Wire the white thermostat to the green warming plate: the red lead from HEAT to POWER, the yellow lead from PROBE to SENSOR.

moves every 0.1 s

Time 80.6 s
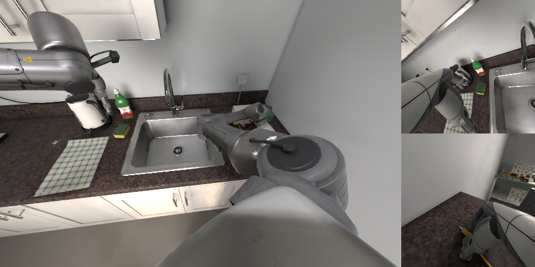C546 R609655381542590514531500405008t517533622i518568623m507547580r489544571e510596351 L415568353500600500564500423104t509510633i525388635m506387635r489387631e383506257

R500502499t500504501
Rt501504500i501496500
Rt500504500i500496500
Rt500501500i500499500
Rt501507498i501493497m500500498r500500499
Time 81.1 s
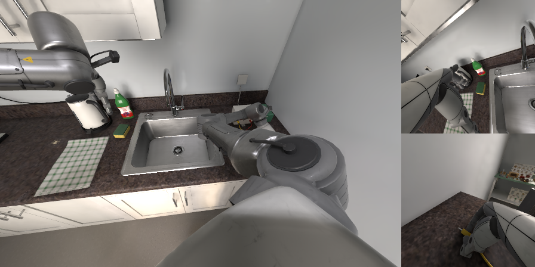C546 R609655381542590514531500405002t517537622i519564623m507547580r489544571e510596351 L415568353500600500564500423104t509510633i525388635m506387635r489387631e384506257

Rt501515495i502486493m500500496r500500497
Rt502520492i504482490
Rt501518493m500500497r500500497
Rt501518493i503483491m500500497r500500497
Rt501518493m500500497r500500497
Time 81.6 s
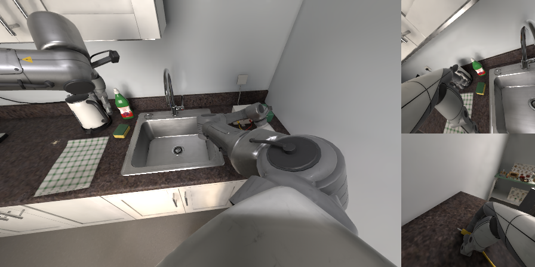C547 R609656381542590514531500405000t518540621i519561622m507547575r489544567e510596350 L415568353500600500564500423104t509510633i525388635m506387635r489387631e383506256

Rt501518493m500500497r500500497
Rt501518493m500500497r500501497
Rt501518493m500500497r500501497
Rt502518493i499483490m500500497r500501497
Rt502518493m500501497r500501498
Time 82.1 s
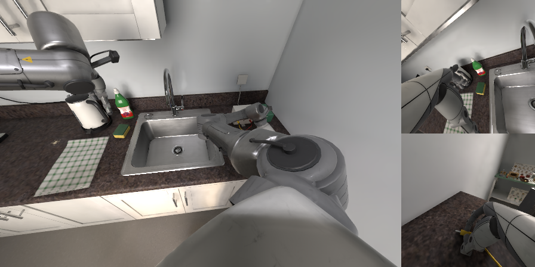C547 R609656381542590514531500405000t518540621i523561622m507547570r489545562e510596350 L415568353500600500564500423104t509510633i525388635m506387635r489387631e383506256

Rt502517493
R499495498t502518493i502483491r500502499
R499485499t502518493
R499477500500496500500t502515494i502486492
R499476500500488500500t502509496i501491495m500501499
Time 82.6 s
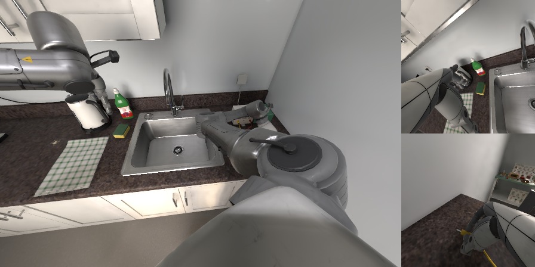C547 R609651381541590515533500406000t518540621i519561623m507548568r489547560e507594351 L415568353500600500564500423104t509510633i525388635m506387635r489387631e383506256

R498477501499483500500t501506498i501494497
R497477502499482499500t501508497i501493496e481491496
R496479504500482499500
R496480505500482499500t502510496i502490495m500499500
R495481507499482499500t501508497i501492496
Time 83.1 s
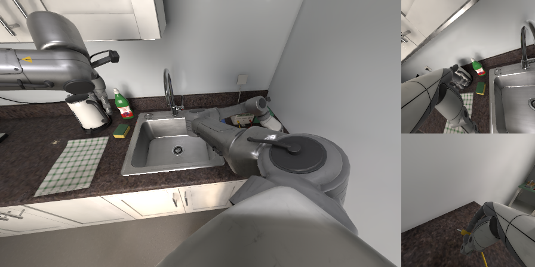C547 R607639385534590527563499422000t518540621i519562623m507549567r489547560e497588349 L415568353500600500564500423104t509510633i525388635m506387635r489387631e383506256

R495482509499482499500t501507498i501493497
R495483512500482499500
R495486513500482499500e490488500
R495490515500482499500t501508498i501492497e493488501
R495495517500482499500t502509497i502491496e496491501
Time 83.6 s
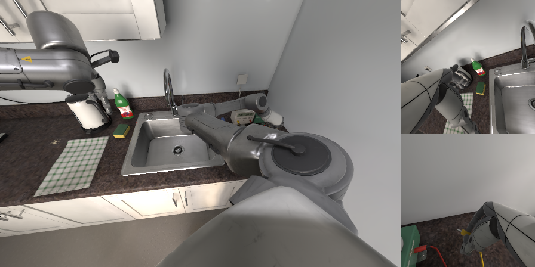C547 R604632392524590536586497448000t518539622i519562623m507548567r489547560e492582349 L415567353500600500564500423104t509510633i525388635m506387635r489387631e383506256

R496500517500482499500e498493502
R496504517500482499500t502512496i502489495
R496507517500482500500t502514494i502487493
R496509516500482500500t502516494i502485492
R497511514501482500500t502517493i503483491
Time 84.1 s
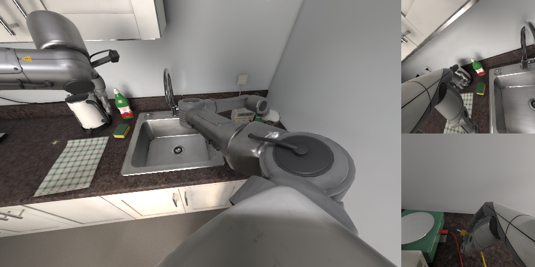C547 R601635403512590541598496480000t518540622i519561623m507548567r489547560e493578351 L415567353500600500564500423104t509510633i525388635m506387635r489387631e383506256

R497513512501482500500t502519491i504482489
R498515510500481499500t502519491
R499517509500481499500t502520491i502481489
R499518508501485500500t503520491e511518498
R499519506501491501500t503520491
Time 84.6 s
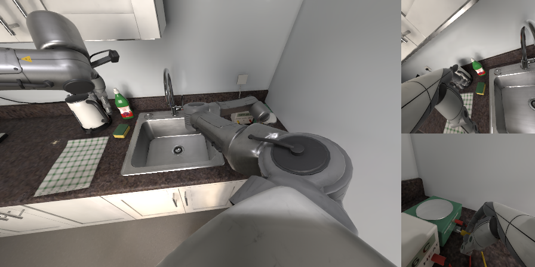C547 R599644410499590543599494513000t518540622i520561623m507548567r489547560e497584351 L415567353500600500564500423104t509510633i525388635m506387635r489387631e383506256

R500514503501496501500t503520491
R500506500t502518493i502484491
R500500498500499500500t502516494i502486493
Rt502510497i500491496r500500499
Rt501509497
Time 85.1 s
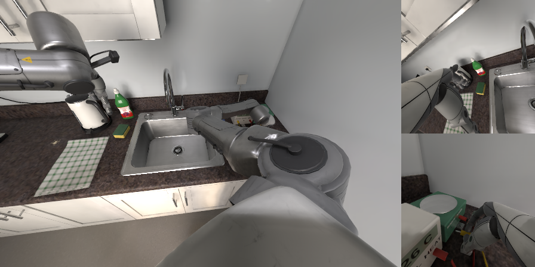C547 R599648411497590543598495517000t518541622i522561624m507548567r489547560e499587350 L415568353500600500564500423104t509510633i525388635m506387635r489387631e383506256

R499498500498503500500
R498497504495508500500t502509496i501491495
R497496507495507499500t502510496i502490495r500500501
R498497507498503499500t502512495i502488494
R499498505t502514494i502486492
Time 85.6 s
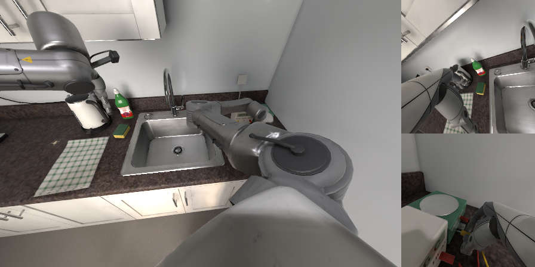C547 R599648414501592538599495510000t518540622i520561624m507548567r489547560e499581353 L415568353500600500564500423104t509510633i525388635m506387635r489387631e383506256

R499499505t502509496i501491495
R500499503
R500498500
hold
hold
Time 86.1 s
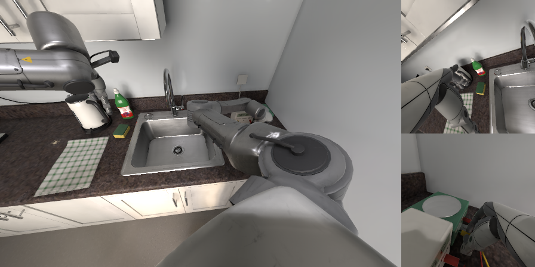C547 R598647416501592538599495510000t518540622i519561623m507548567r489547560e500581353 L415568353500600500564500423104t509510633i525388635m506387635r489387631e383506256

R500499499
R500499501
R500499503
R500499504t502512496i502490495
R500499504t502514495i502488494
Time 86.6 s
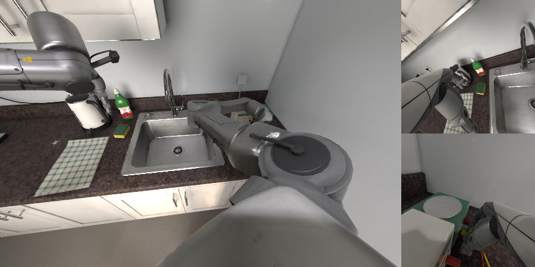C546 R598648417501592538599495509000t518540622i519561623m507548567r489547560e500582354 L415567353500600500564500423104t509510633i525388635m506387635r489387631e383506257

R499499504t503516494i503486493
Rt502518492i503484491
R499499501t503520491i504482490
Rt503520490i502481488
R500499499t503520490
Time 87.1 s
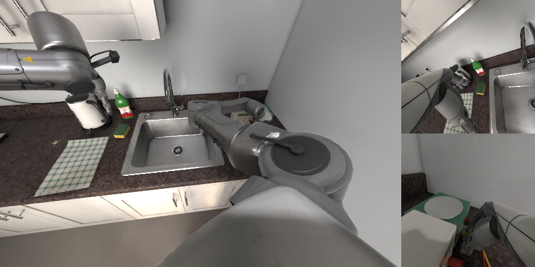C546 R598648418501592538599495509000t518540622i519561623m507548567r489547560e500582354 L415568353500600500564500423104t509510633i525388635m506387635r489387631e383506257

Rt503521490i504481489
hold
hold
R500498498t503521490
Rt503521490
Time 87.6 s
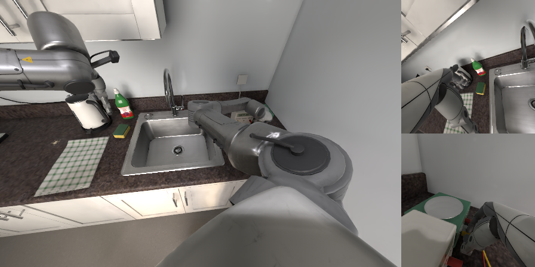C547 R598648417501592538599495510000t518540622i519561623m507548567r489547560e500582353 L415568353500600500564500423104t509510633i525388635m506387635r489387631e383506256

Rt503521490
Rt503521490
Rt503520491i504482490
Rt501510496i501491495
Rt500500499i501500500
Rt500499500i500501500
Rt500499500i500501500
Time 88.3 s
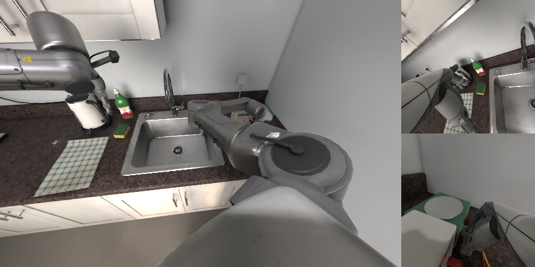C547 R598647417501592538599495510000t518539622i519562624m507548567r489547560e500582353 L415568353500600500564500423104t509510633i525388635m506387635r489387631e383506256

Rt500499500i500501500
Rt500498500i500502500
Rt499497500i499504500
Ri499503500m500500501r500499501
Rm500499506r500498505
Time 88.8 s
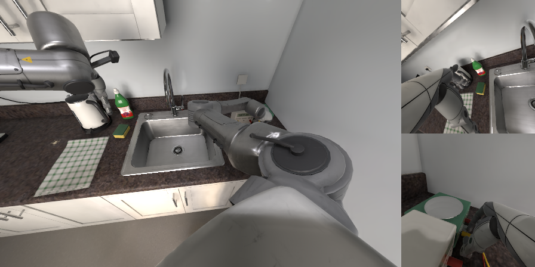C547 R598647417501592538599495510005t517536622i518566624m507548569r489546562e500582353 L415568353500600500564500423104t509510633i525388635m506387635r489387631e383506256

Rm500498508r500497507
R500499499501500500500m500498508r500497507
R500500499502499500500m500500503r500499505
R500501499504499499500m500500502r500500504
R500502498505499499500m500500502
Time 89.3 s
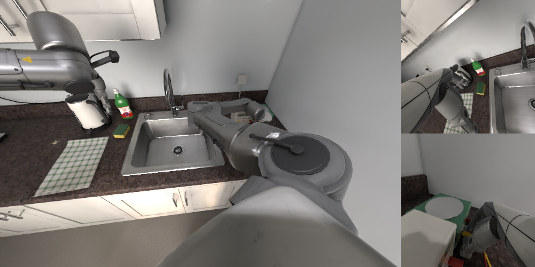C547 R598648418502591542599494510004t517536622i518566624m507546576r489544570e500582353 L415568353500600500564500423104t509510633i525388635m506387635r489387631e383506256

R500501497504499500500
R500499497502499500500m500500502
Rm500501502
hold
Rm500501502
R501499497
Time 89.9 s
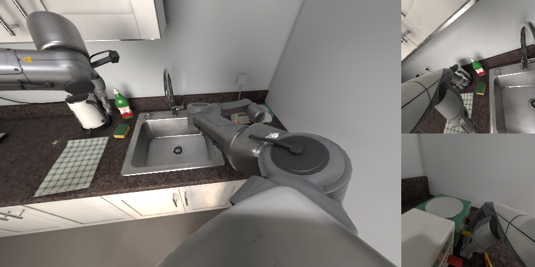C547 R598649418501590544599493511005t517536622i518566624m507547580r489544571e500584352 L415568353500600500564500423104t509510633i525388635m506387635r489387631e383506256

R501499495
R500498495
R500498496
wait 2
Rt500501500
Rt501504500i501496500
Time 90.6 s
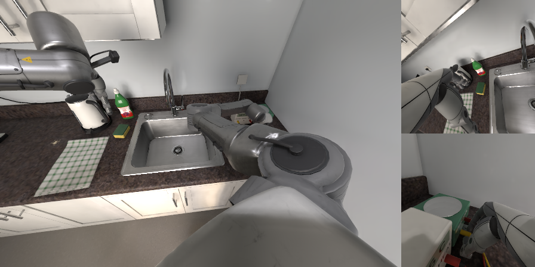C547 R599649416501590544599493511005t517536622i518566624m507547580r489544571e500584352 L415568353500600500564500423104t509510633i525388635m506387635r489387631e383506256

Rt501505500i501495500
Rt501505500i501495500
Rt500505498i500496498
Rt501512495i502489494m500500497r500500498
Rt502519491i503482489r500500497
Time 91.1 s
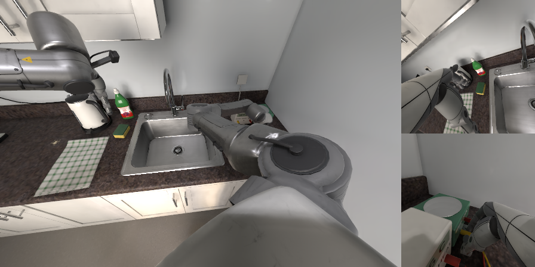C547 R599649416501590544599493511000t518539622i519563624m507547580r489544571e500584352 L415568353500600500564500423104t509510633i525388635m506387635r489387631e383506256

Rt502521490i504481488m500500496r500500497
Rt502520491i502480488m500500497r500500497
Rt502519492m500500497r500500497
Rt502519492m500500497r500500497
Rt502519492m500500497r500500497
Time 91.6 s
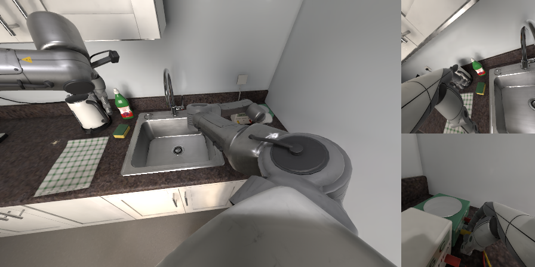C547 R599649416501590544599493511000t518541622i519562623m507547574r489544565e500584352 L415568353500600500564500423104t509510633i525388635m506387635r489387631e383506256

Rt502520492m500500497r500501497
Rt502520492m500500497r500501497
R500499500t502520491m500500497
R499499502t502520491m500501497r500501498
R499498504t502520491
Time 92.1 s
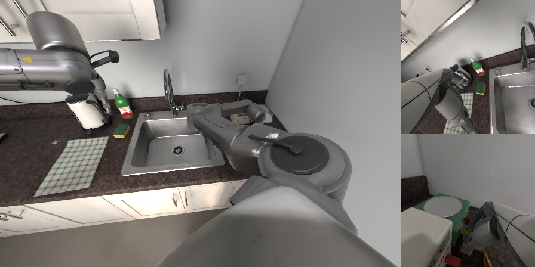C547 R599649417501590544599493511000t518541621i519562623m507548569r489545561e500584352 L415568353500600500564500423104t509510633i525388635m506387635r489387631e383506256

R499498505t502519492r500501499
R499499506t502519492r500501499
R499499507t502519492
R499499508t502520492i504481489
R499499509t502520491
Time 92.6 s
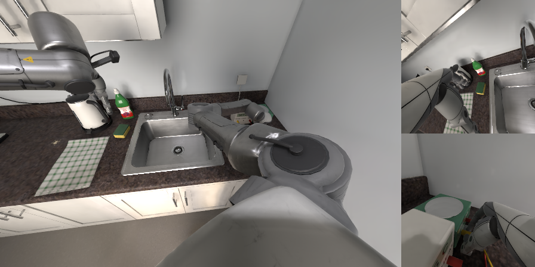C546 R598649419501590544599493511000t518541621i519562623m507548568r489546560e500584353 L415567353500600500564500423104t509510633i525388635m506387635r489387631e383506257

Rt502520491
Rt502520491
Rt502520492
Rt502520492
Rt502520492
R499499502t502520492
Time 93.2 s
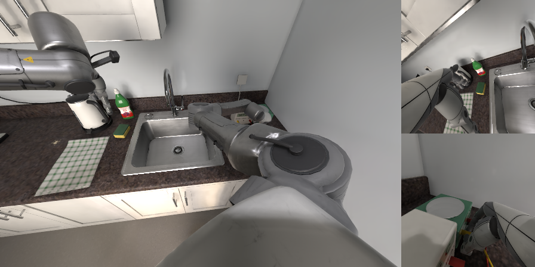C546 R598649420501590544599493511000t518541621i519562623m507548568r489546560e501584354 L415567353500600500564500423104t509510633i525388635m506387635r489387631e383506257

R499499500t502520492
R500499498t502520491
R500498496t502520491
Rt502520491
R500498497t502520491
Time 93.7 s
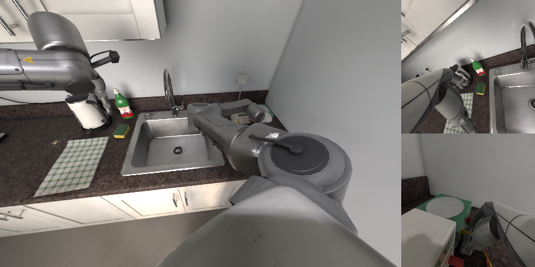C547 R598649418501590545599493511000t518541621i519562623m507548568r489546560e500584352 L415568353500600500564500423104t509510633i525388635m506387635r489387631e383506256

Rt502520491
Rt502520491
Rt501514495i503486493
R500498498t500504499i501496499
Rt500499500i499500500
Ri499500499
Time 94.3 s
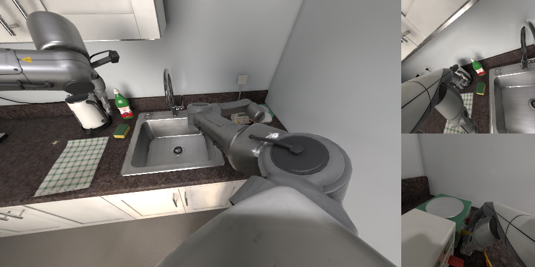C547 R598649418501590544599493511000t518540622i519563624m507548568r489546560e500584352 L415568353500600500564500423104t509510633i525388635m506387635r489387631e383506256

Rt500499499i500500499
R500498498i500500499
Rt500498500i500502500
Rt500498500
R500496498e500495502
R501489495m500499504r500498504
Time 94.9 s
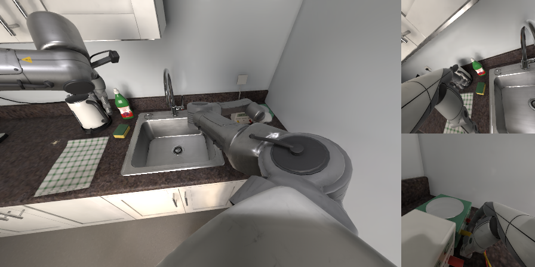C547 R598648418501590545599493511005t517536622i519566623m507548568r489546560e500583353 L415568353500600500564500423104t509510633i525388635m506387635r489387631e383506256

R501480491t500499500m500500506r500499506
R501472486m500500506r500499507
R502466482t500499500i500501500m499500507r500499506
R503466479r500499505
R502470480t500499501m500500502r500499503
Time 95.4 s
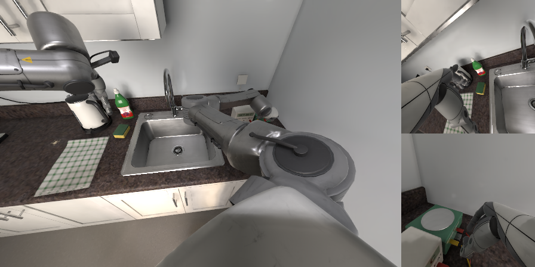C547 R599632410501589545599493511006t517535622i519567624m506547578r489544570e496576353 L415568353500600500564500423104t509510633i525388635m506387635r489387631e383506256

R501483487m500500502
R501494495r500500501
Rm500500502r500500501
hold
R499498496t499498500i499502500
